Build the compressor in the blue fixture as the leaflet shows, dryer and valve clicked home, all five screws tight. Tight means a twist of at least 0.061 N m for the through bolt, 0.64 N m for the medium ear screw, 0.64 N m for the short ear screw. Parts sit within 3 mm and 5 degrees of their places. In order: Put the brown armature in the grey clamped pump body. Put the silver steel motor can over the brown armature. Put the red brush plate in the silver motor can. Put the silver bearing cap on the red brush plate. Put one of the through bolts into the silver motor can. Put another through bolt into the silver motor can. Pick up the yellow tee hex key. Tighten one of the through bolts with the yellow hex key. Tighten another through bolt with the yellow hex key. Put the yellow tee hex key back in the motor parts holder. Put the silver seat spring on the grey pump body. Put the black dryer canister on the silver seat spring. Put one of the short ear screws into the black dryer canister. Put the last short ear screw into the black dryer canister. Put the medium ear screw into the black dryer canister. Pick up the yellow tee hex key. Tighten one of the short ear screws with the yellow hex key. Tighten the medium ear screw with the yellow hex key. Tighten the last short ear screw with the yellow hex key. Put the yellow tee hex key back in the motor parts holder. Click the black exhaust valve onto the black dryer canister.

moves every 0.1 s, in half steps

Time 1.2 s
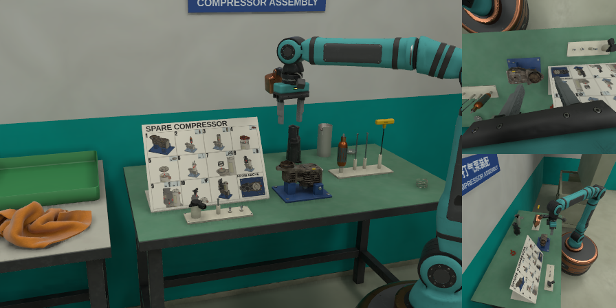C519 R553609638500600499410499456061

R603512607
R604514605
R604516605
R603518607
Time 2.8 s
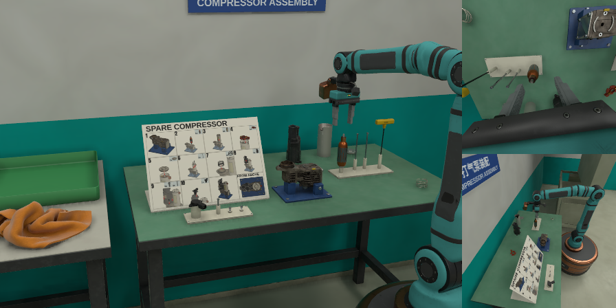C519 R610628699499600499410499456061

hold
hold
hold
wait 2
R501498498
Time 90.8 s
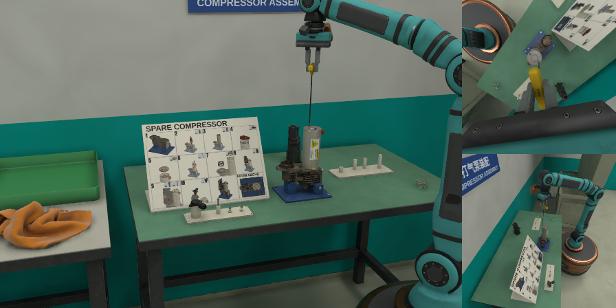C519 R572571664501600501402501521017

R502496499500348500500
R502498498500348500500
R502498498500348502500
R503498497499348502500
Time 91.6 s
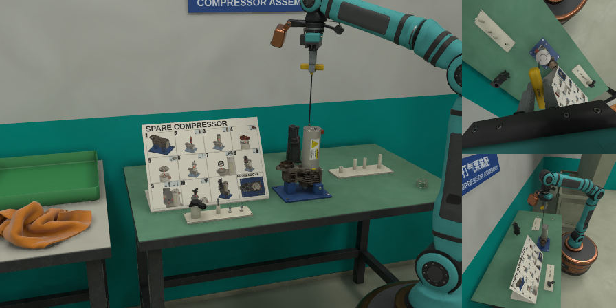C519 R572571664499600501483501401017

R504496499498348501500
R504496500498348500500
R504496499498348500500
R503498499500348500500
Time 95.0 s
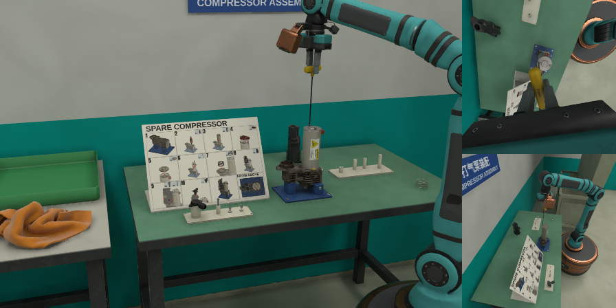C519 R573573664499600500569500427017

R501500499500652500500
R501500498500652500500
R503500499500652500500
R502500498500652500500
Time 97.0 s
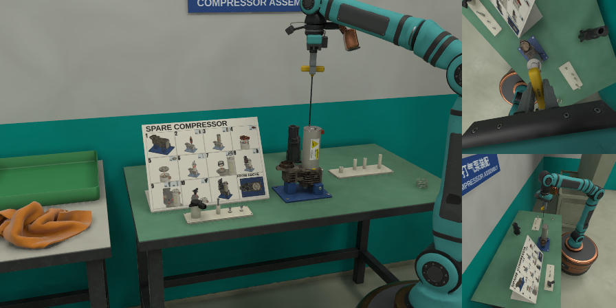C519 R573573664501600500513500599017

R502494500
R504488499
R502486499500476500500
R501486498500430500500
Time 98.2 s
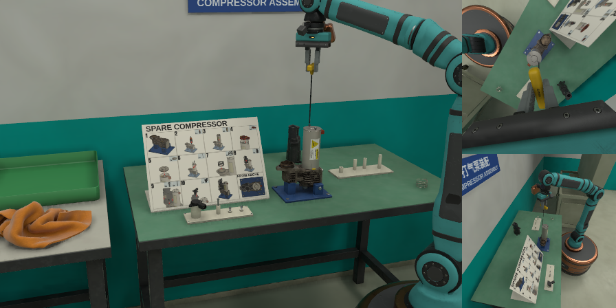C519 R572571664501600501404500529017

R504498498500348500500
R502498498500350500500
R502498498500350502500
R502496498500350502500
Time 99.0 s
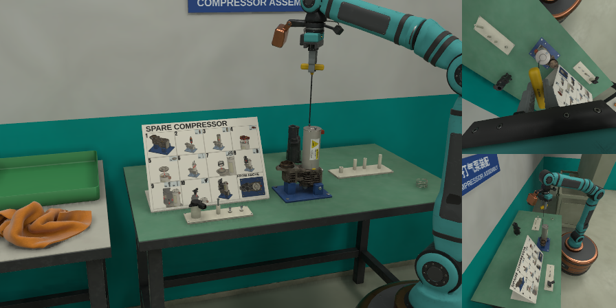C519 R572571664500600501475501403017

R502498499500348500500
R502498500500348500500
R502498500498348500500
R504498499498348499500
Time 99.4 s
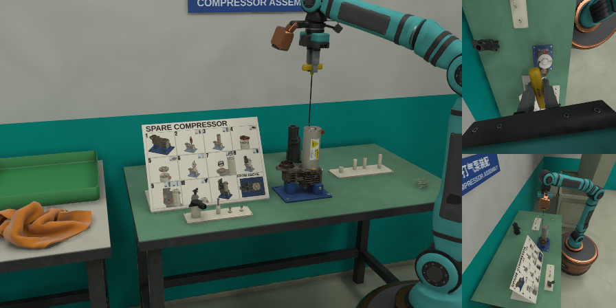C519 R572572664499600500553501415017

R503496499498348499500
R503496500500350500500
R503498500500350500500
R503500501500350500500
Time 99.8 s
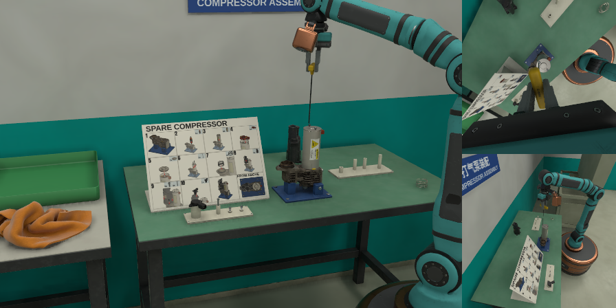C519 R572572664499600499598501480017

R502500499499362498500
R502500498500402498500
R502498498
R502498499500478500500
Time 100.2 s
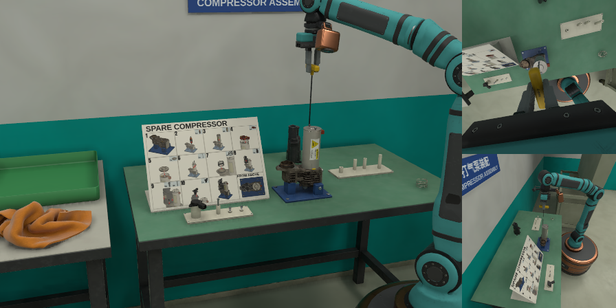C519 R572572665500600499595500531017

hold
hold
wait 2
R503504499
R503508499
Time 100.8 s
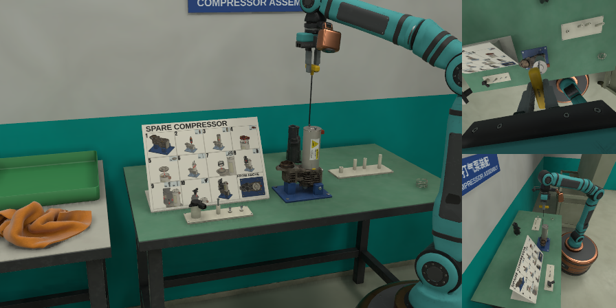C519 R572572665500600499595500533017

R503508499
hold
hold
hold
R503500497500544500500
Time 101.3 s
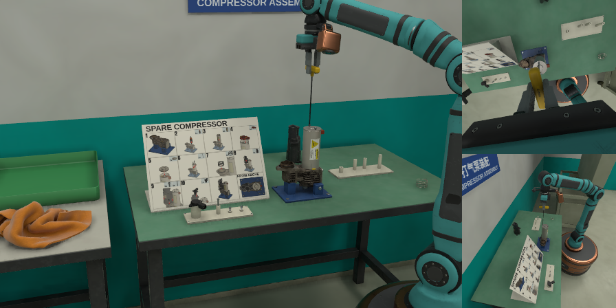C519 R572573665500600499595500532017

R505500498500590500500
R505500497500628500500
R505500497500644500500
R504500498500650500500
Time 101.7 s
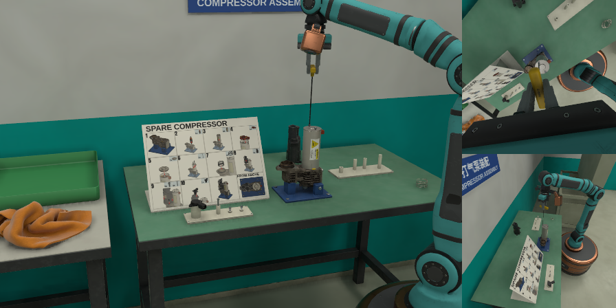C519 R573573664500600499599500489017

R504500497500652500500
R504500498500652500500
R503500498500652500500
R501500499500652500500
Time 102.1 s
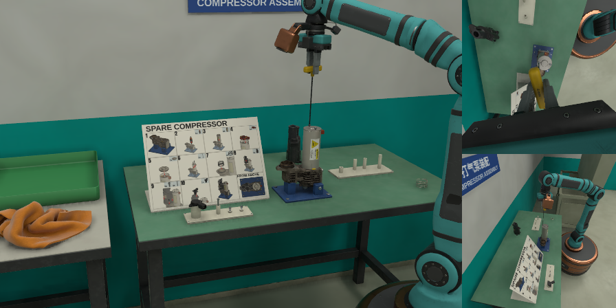C519 R573573664499600499553500415017

R501500498500652500500
R501500498500652500500
R502500498500652500500
R502500498500652500500
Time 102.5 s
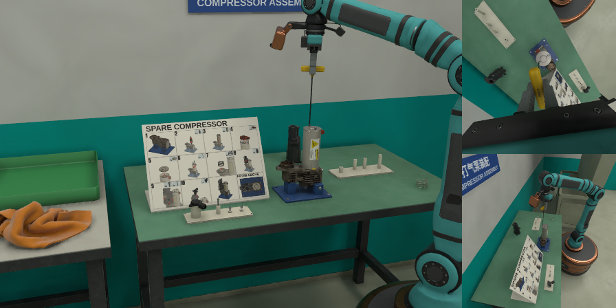C519 R573573664499600500475500403017

R501500498500652500500
R501500497502652499500
R502500499502652499500
R501500498501652498500
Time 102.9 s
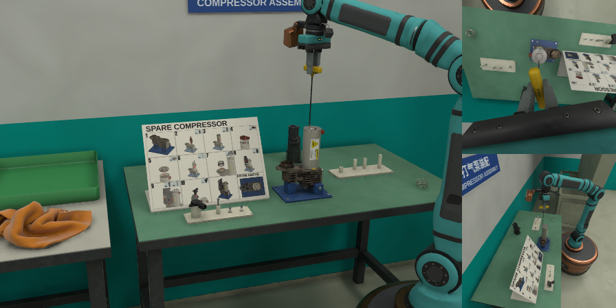C519 R573573664499600501412500452017

R503500499500652500500
R502500501500650500500
R502500500500650498500
R502500500500650498500
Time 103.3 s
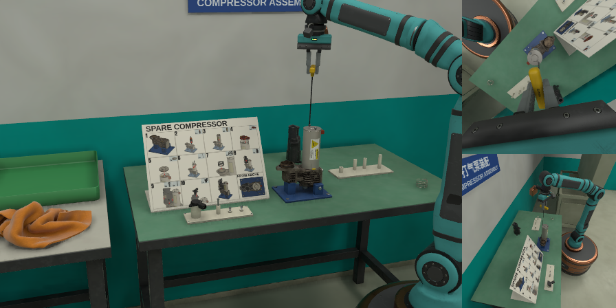C519 R573573664500600501405499530017

R502500499499652498500
R502500499499652498500
R502500499499652498500
R503500500498652499500
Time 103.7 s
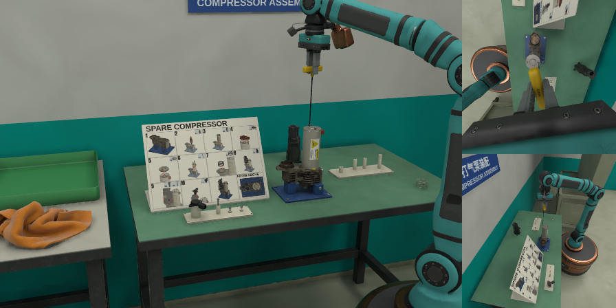C519 R573573665500600500456500590017

R503500499498652499500
R502498499500624500500
R502498498500580500500
R502494500
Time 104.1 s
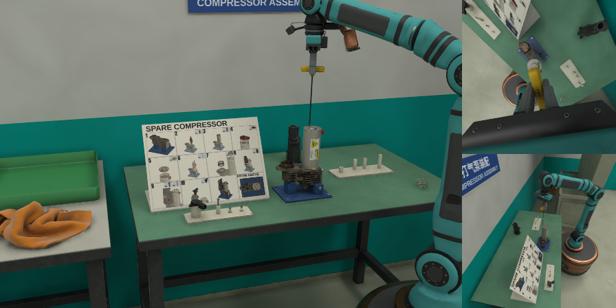C519 R573573665501600500524500597017

R502488500
R502486499500476500500
R501486498500430500500
R501488498500386500500
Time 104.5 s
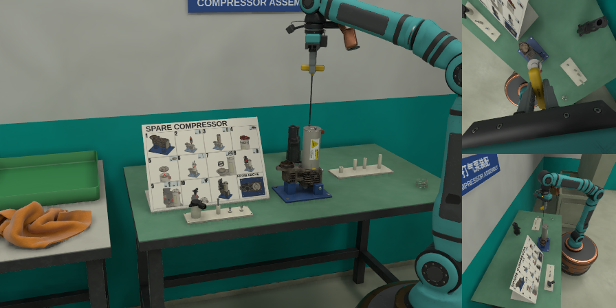C519 R573572665501600499518500598017

R500494498500362500500
R500498498502354500500
R500498498502350500500
R501498496502350501500
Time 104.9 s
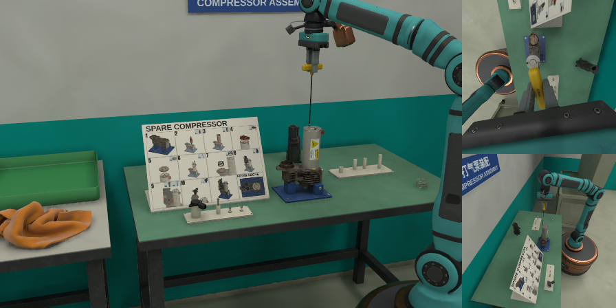C519 R572572665501600500447501585017

R502498497502348501500
R503498497500348500500
R503496498500348500500
R504496498500348500500
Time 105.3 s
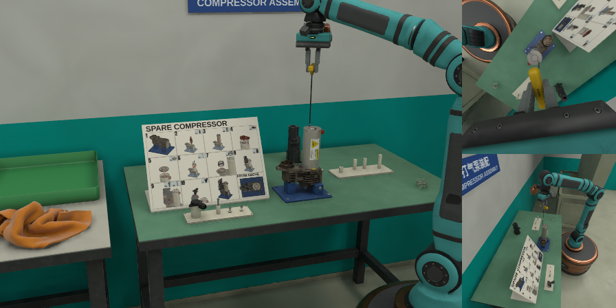C519 R572572664501600501402501519017

R502496498500348502500
R502498498500348502500
R502498498500350502500
R503498499500350500500
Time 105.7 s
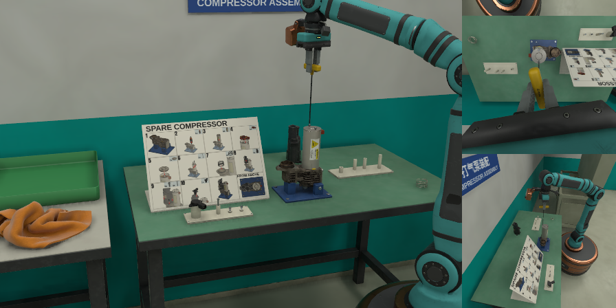C519 R572572664500600501418500442017

R504498498500350500500
R504498499500348500500
R503496498500348500500
R504496499500348500500
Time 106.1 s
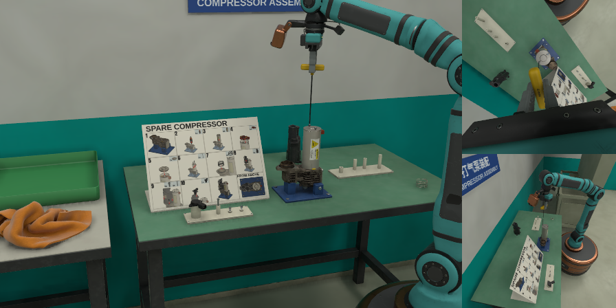C519 R572572664500600501475501403017

R504496499500348500500
R504498500498348500500
R502498499498348499500
R503498499498348499500
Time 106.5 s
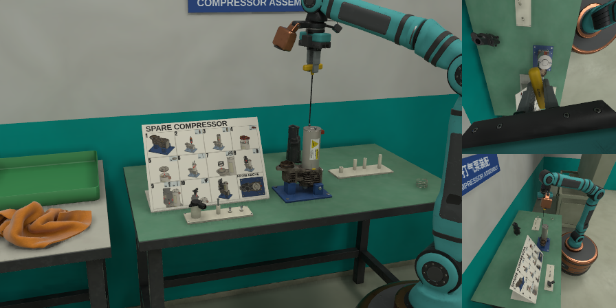C519 R573572664499600500561501421017

R503498500500348500500
R503498500500350500500
R503498501500350500500
R502500499499362498500
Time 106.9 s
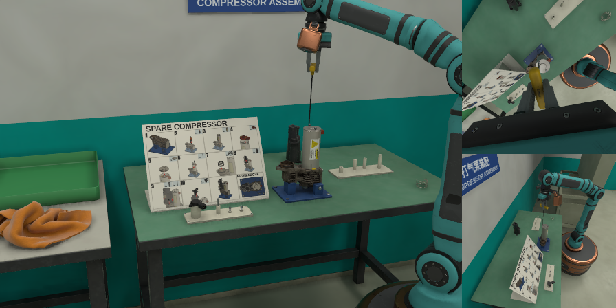C519 R573572664499600499598501480017

R502500500500402498500
hold
hold
hold
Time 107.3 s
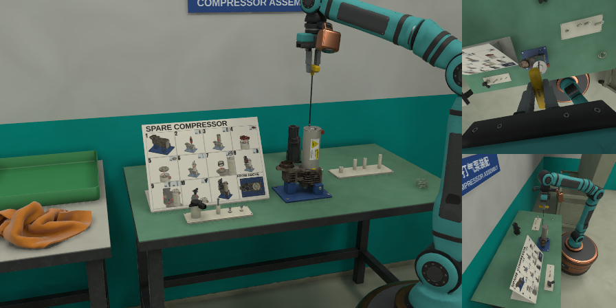C519 R573572665500600499595500531017

hold
R501496498500498500500
hold
hold
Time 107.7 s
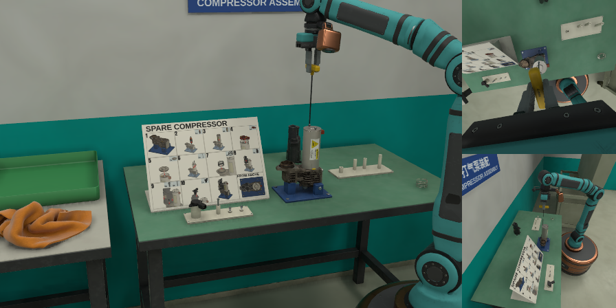C519 R572572665501600499595500533017

R503498499
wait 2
R503500499
R503506499
R503508497
R503508497
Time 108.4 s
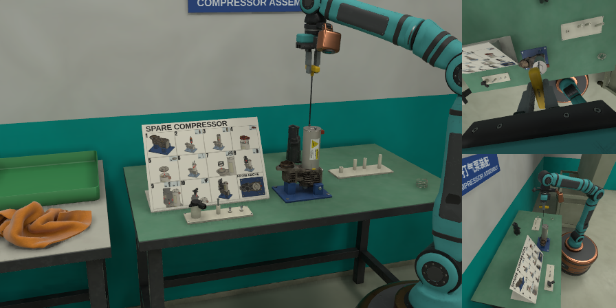C519 R573573665501600499594500533017

hold
R501500498
hold
hold
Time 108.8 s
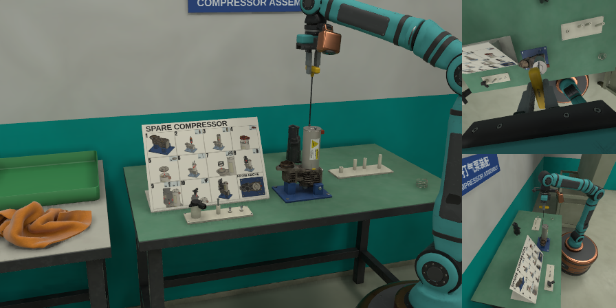C519 R573573664500600499595500533017

hold
R505500498499544502500
R505500498499590502500
R505500497500630500500
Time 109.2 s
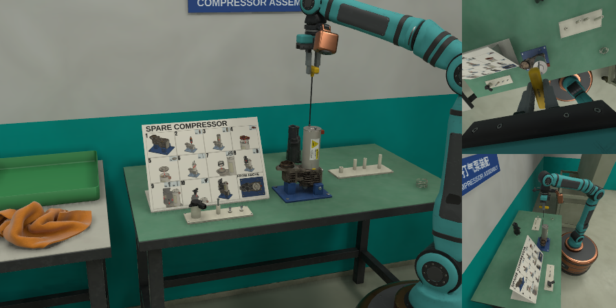C519 R573573664500600499599500517017

R504500499500646500500
R504500498500650500500
R503500497500650500500
R503500497500650500500
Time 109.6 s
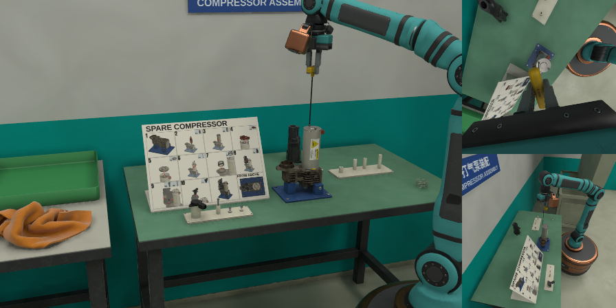C519 R573573664499600499582500442017

R503500498500652500500
R501500499500652500500
R501500498500652500500
R501500498501652498500
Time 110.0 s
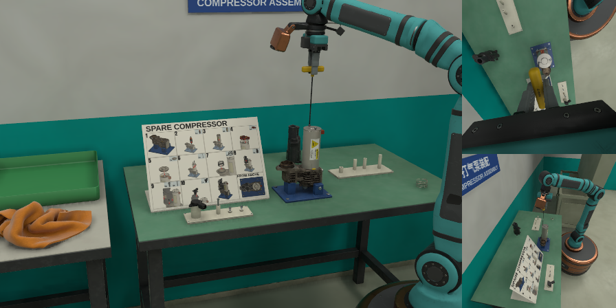C519 R573573664499600500515500401017

R500500498500652498500
R502500498500652500500
R501500498500652500500
R502500499502650499500
